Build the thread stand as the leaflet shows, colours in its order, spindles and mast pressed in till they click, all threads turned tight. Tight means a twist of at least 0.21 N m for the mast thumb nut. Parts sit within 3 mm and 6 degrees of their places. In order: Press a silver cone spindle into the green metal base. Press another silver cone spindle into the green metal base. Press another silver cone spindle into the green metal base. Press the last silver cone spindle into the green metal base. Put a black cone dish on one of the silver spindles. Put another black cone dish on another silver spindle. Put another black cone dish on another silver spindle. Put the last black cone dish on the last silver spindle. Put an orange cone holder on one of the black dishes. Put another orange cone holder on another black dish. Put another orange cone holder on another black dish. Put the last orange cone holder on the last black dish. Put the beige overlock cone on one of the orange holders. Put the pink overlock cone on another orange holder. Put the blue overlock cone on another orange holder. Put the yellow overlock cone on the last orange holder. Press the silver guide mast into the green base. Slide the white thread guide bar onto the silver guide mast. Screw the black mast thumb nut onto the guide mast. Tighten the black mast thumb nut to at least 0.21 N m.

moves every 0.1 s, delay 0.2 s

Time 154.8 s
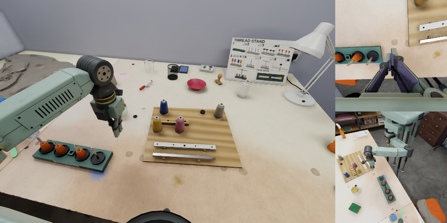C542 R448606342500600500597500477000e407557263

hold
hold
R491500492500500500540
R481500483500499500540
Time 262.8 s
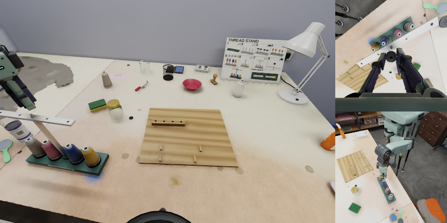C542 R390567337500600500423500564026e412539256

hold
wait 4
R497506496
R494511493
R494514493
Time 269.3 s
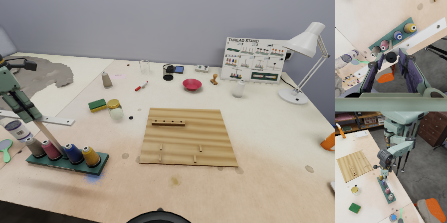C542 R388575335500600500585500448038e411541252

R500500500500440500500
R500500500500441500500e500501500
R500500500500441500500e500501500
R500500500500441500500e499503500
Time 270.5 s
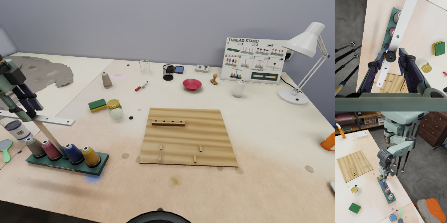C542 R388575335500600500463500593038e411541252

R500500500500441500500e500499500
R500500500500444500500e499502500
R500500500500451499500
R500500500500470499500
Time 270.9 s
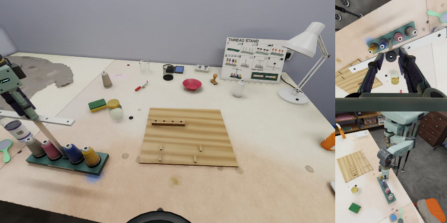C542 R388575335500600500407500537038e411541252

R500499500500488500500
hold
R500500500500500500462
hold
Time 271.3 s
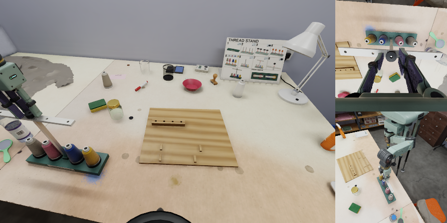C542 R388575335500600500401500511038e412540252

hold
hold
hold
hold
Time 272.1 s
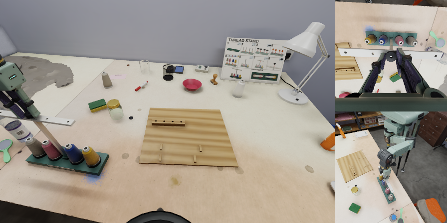C542 R388575335500600500402500522026e411541252

R500500500500554501500
R500500500500555501500
R500500500500555500500
R500500500501557500500e499503500
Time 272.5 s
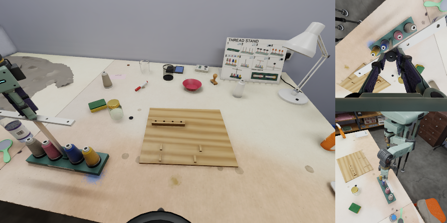C542 R388575335500600500441500581026e410544253

R500500500501557500500e500499499
R500500501501555500500
R500500501501556500500
R500500501501556500500e501499499
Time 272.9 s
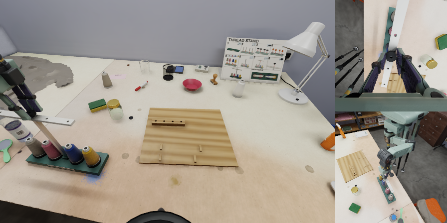C542 R388575335500600500516500599026e409545253

R500501501501556500500
R500501501501556500500
R500501501501556500500e500498498
R500501501501556500500e501494499
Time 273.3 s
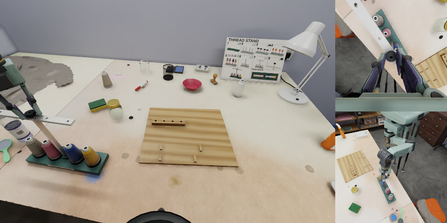C542 R388575335500600500581500559026e409546254

R500501501500557500500
R500501501500556500500
R500501501500556500500e500500500
R501501501500557500500e501497499
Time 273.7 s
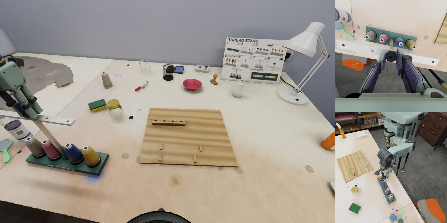C542 R388575335500600500599500484026e409546254

R501501501500556500500
R501501501500556499500e499504501
R501501501500556499500e501497499
R501501501500555500500
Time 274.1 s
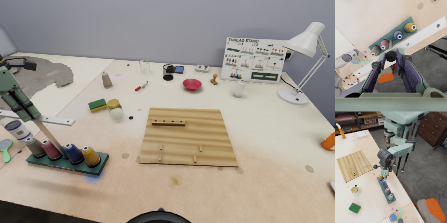C542 R388575335500600500557500418026e409546254

R501501501500555500500
R501501501500556500500e500501501
R501501501500555500500e502496499
R501501500500556500500
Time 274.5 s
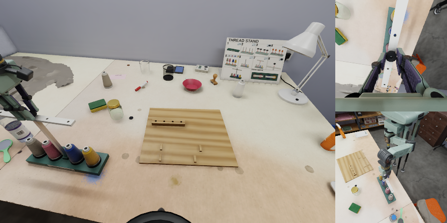C542 R388575335500600500483500401026e409546253

R501501500500555500500
R501501500500551500500
R501501500500544500500
R501501500500528500500
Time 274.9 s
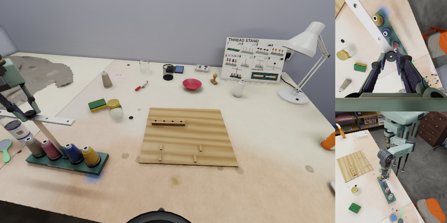C542 R388575335500600500420500440026e409547254

R501501500500512500500
hold
hold
R500501500500499500512
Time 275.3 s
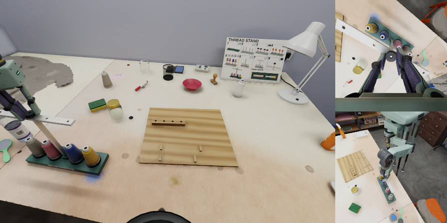C542 R388575335500600500407500462026e408548254

hold
hold
hold
hold
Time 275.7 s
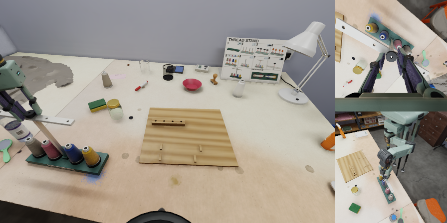C542 R388575335500600500408500462038e408548254

hold
R500500500500477500500
R500500500500454499500
R500499500500443499500
R500500500500441500500
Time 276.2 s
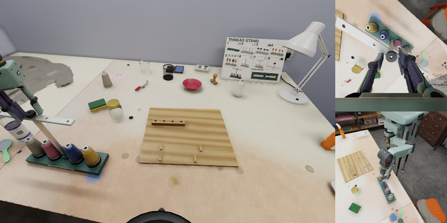C542 R388575335500600500417500444038e409547254

R500500500500441500500
R500500500500441500500e505486497
R500500500500442500500
R500500500500440500500
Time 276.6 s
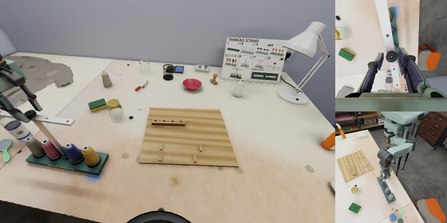C542 R388575335500600500485500401038e410543253

R500500500500440500500e502496499
R500500500500441500500e500500500
R500500500500442500500e499503499
R500500500501441500500e498503500
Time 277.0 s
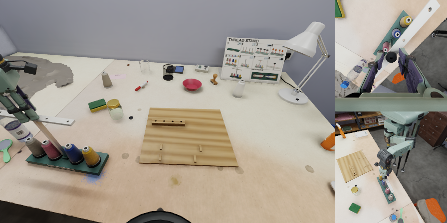C542 R388575335500600500564500423038e411540252

R500500500501440500500
R500500500500440500500e500500500
R500500500500441500500
R500500500500441499500e500501501
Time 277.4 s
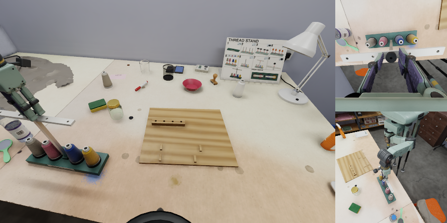C542 R388575335500600500600500495038e411540252

R500500500500442500500e499503500
R500500500500442500500
R500500500500440500500e501497500
R500500500500440500500e500500500
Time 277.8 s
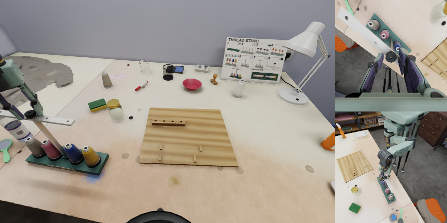C542 R388575335500600500571500570038e411540252

R500500500500441500500e498504502
R500500500500442500500e499502500
R500500500500441500500e500500500
R500500500500441500500e501499500
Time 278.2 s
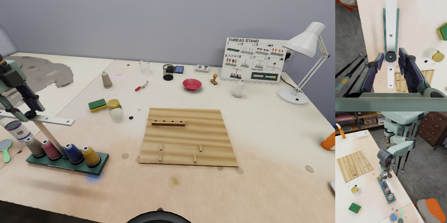C542 R388575335500600500495500600038e411541252

R501500500500441500500e500500500
R500500500500442500500
R500500500500445500500e499502500
R500500500500452500500
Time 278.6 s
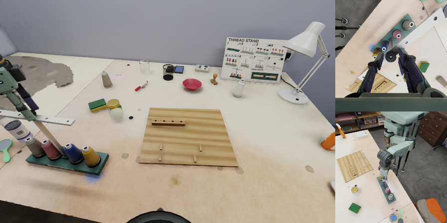C542 R388575335500600500423500564038e411540252

R500500500500471499500
R500499500500488500500
R500500500
R500500500500500500462
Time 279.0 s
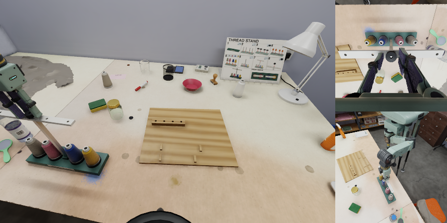C542 R388575335500600500401500514038e412540252

hold
R500500500
hold
hold
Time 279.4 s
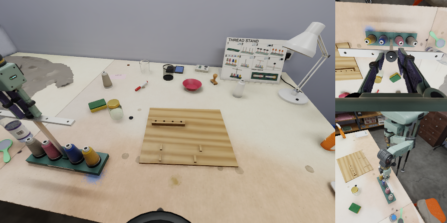C542 R388575335500600500401500513027e412540252

hold
R500500500500503500500
R500500500500520500500
R500501500500538500500
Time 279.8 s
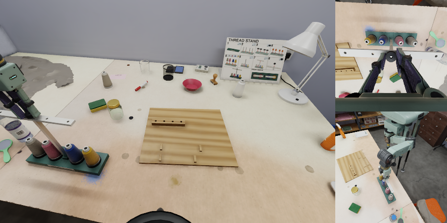C542 R388575335500600500401500513026e412540252

R500501500500550500500
R500501500500553500500
R500501500500555500500
R500501500501556500500
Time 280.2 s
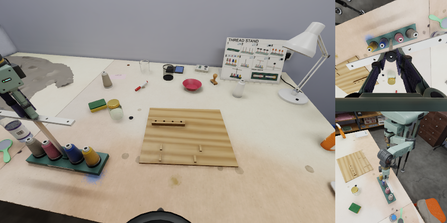C542 R388575335500600500422500562026e410543253

R500501501501556500500
R500501501500556500500e500500500
R500501501500556501500
R500501501501555500500
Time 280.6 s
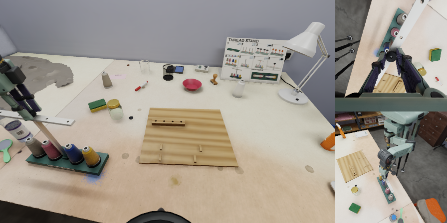C542 R388575335500600500488500599026e409546254

R500501501500556500500e500501500
R500501501501556500500e502495497
R500501501501555500500
R500501501500555500500
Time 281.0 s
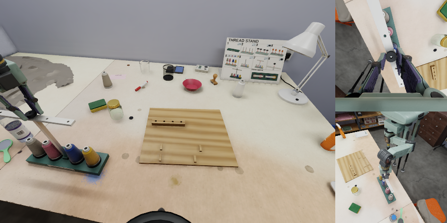C542 R388575335500600500562500578026e409545253

R500501501500556500500e500500500
R500501501500556500500
R500501501500555500500
R500501501500556500500e500499500
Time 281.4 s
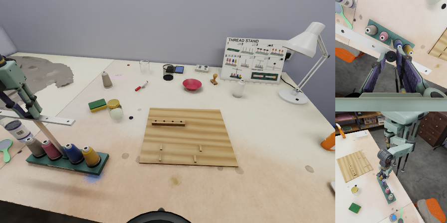C542 R388575335500600500599500512026e409545253

R501501501500556500500e502495498
R501501501500556500500
R501501501500557500500
R501501501500556500500e501497499
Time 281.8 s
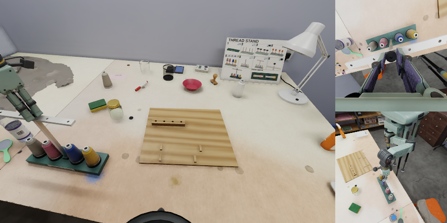C542 R388575335500600500579500438026e409545253

R501501501500555500500
R501501501500555500500
R501501501500556499500e499503501
R501501501500556499500e502495498
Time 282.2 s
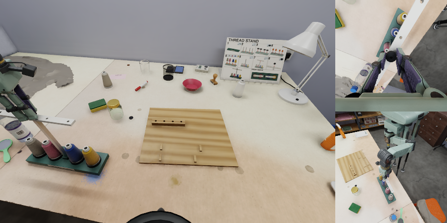C542 R388575335499600500512500401026e409546253

R501501500500555500500
R501501500500555500500
R501501500500551500500
R501501500500545500500
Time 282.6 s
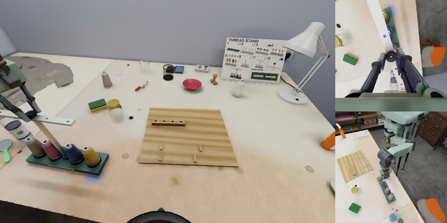C542 R388575335500600500439500421026e409546253

R500501500500529500500
hold
hold
hold
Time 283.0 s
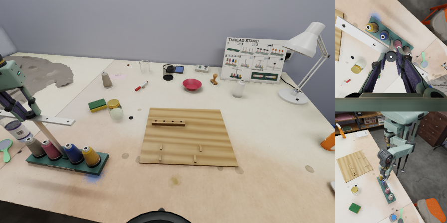C542 R388575335500600500407500463026e408548254

R500501500500499500512
hold
hold
R500500500500500500500
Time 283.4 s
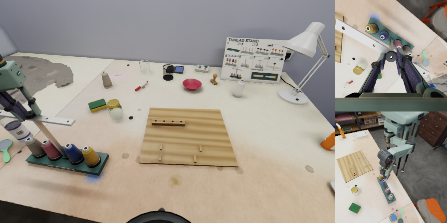C542 R388576335500600500407500462032e408548254

hold
hold
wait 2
R500499500500477500500
R500500500500453500500
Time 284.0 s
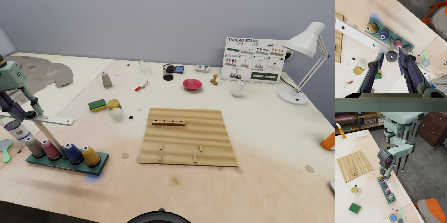C542 R388576335500600500407500463038e408548254

R500500500500442500500
R500500500500442500500
R500499500500440500500
R500500500500441500500e505487496
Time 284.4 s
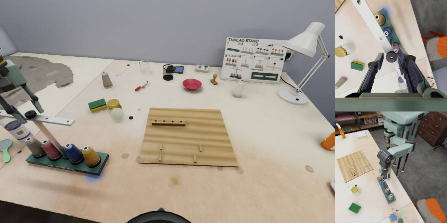C542 R388576335500600500456500410038e409545253

R500500500500440500500
R500500500500441500500e503493499
R500500500501441500500
R500500500501442500500e501499498
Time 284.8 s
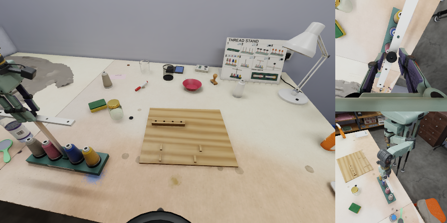C542 R388576335500600499537500407038e411541252

R500499500500440500500e500501500
R500500500500441499500e498504501
R500500500500441500500
R500500500500440500500e501498499
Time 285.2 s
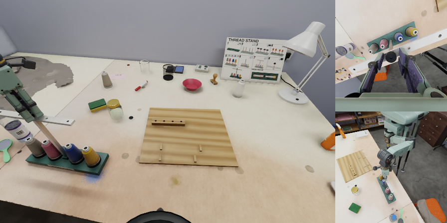C542 R388575335500600500593500464038e411541252

R500499500500441500500e500501500
R500500500500440500500e499503500
R500500500500441500500e500500500
R500500500500442500500e500501500
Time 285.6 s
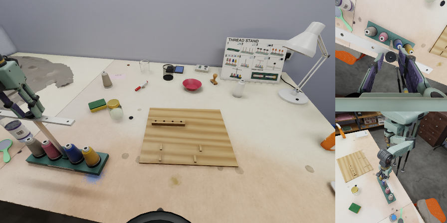C542 R388575335500600500589500546038e411540252

R500500500500441500500e500500500
R500500500500441500500e500499500
R500500500500441500500e500500500
R500500500500442500500e499502500
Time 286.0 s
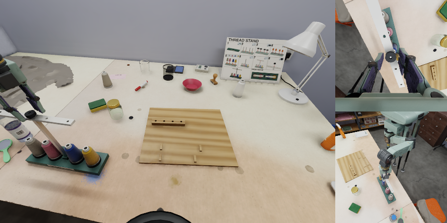C542 R388575335500600500526500597038e411540252

R500500500500441500500e499502500
R500500500500441500500
R500500500500441500500e501499500
R500499500500442500500e500501500
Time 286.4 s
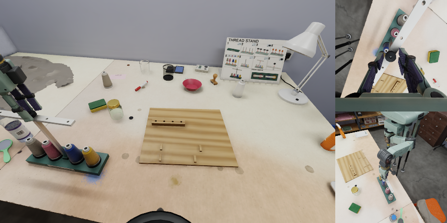C542 R388576335500600500447500585038e411540252

R500500500500446500500e499502500
R500500500500453500500e499502500
R500500500500469500500
hold
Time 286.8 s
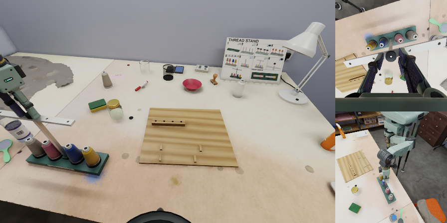C542 R388575335500600500403500524038e411541252

R500500500
R501500500500500500462
hold
R500500500
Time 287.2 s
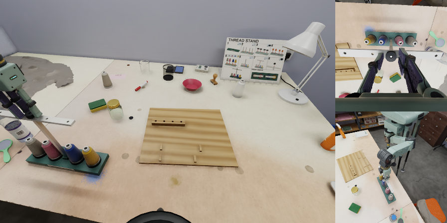C542 R388575335500600500401500513038e411541252

hold
hold
hold
R500500500500504499500
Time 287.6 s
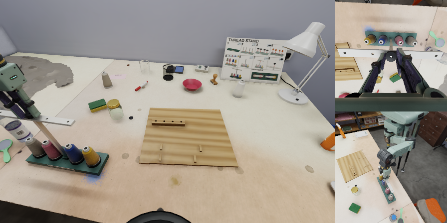C542 R388575335500600500401500513027e411541252

R500500500500520499500
R500500500500538500500
R500500500500550500500
R500500500500554500500
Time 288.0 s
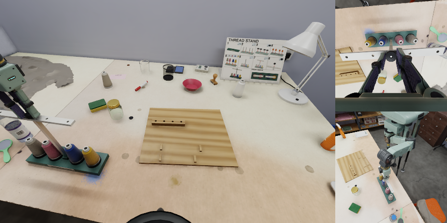C542 R388575335500600500408500538026e411542252

R500500500500555500500e495514504
R500500500500555500500e497509502
R500500500500556500500e501498499
R500500500500555500500
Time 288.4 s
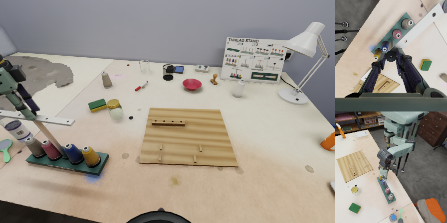C542 R388575335500600500461500592026e409546254

R499500500500555500500
R499500501500555500500e501498500
R500500501500555500500
R500501501500557500500
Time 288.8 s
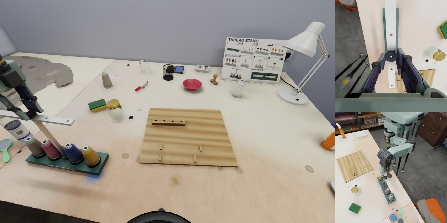C542 R388575335500600500536500593026e409546253

R500500501500556500500e499502501
R500501501500556500500e502495499
R500501501500555500500
R500501501500555500500
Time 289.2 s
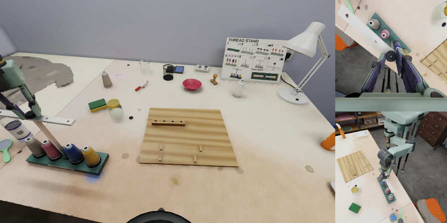C542 R388575335500600500592500540026e409545253

R500501502500555500500e500500500
R500501502501556500500e501495498
R501501501501555500500
R501501501500556500500
